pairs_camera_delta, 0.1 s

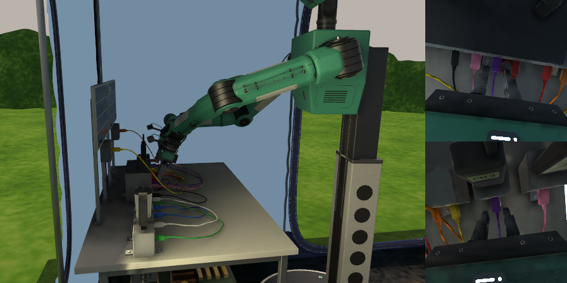R -280 91 1729, -37 92 12, -19 -20 96, 27. L -228 147 1455, -37 92 12, -18 -20 96, 27. Base. Camera 509, 2 -98 -20

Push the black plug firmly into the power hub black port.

R: position x=+29 y=-33 z=-2 rotation rx=-0.1 ry=+0.0 rz=+0.2 | L: position x=+29 y=-35 z=-1 rotation rx=+0.0 ry=+0.0 rz=-0.1 | base forward=+0 left=+0 turn_left=+0.0
